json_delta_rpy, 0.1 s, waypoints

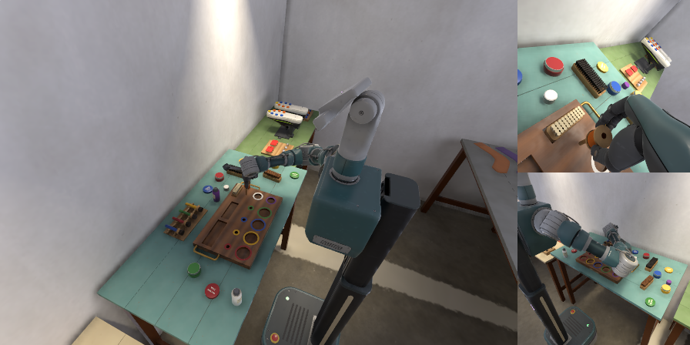R 465 -266 912, 1 0 -100, 35 -94 0, 22, tips 15 27 124, 24 64 126, 6 64 125, -10 43 56, -22 41 51. Base. Camera 84 564 1754, 28 -71 -64, -92 -39 3

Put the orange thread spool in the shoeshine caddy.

{"arm": {"position": {"x": 2.9, "y": -0.4, "z": -17.2}, "rotation": {"roll": 0.1, "pitch": 0.0, "yaw": 0.6}, "grip": 0.08, "thumb": {"thumb_x": 0.9, "thumb_y": 13.4, "thumb_z": -3.6}, "index": {"index_x": -1.1, "index_y": -7.6, "index_z": -2.0}, "middle": {"middle_x": -0.4, "middle_y": -6.0, "middle_z": -2.1}, "ring": {"ring_x": -0.1, "ring_y": 0.3, "ring_z": -0.2}, "little": {"little_x": 0.4, "little_y": 0.0, "little_z": 0.0}}, "base": {"forward": -0.6, "left": 0.3, "turn_left": 0.0}}
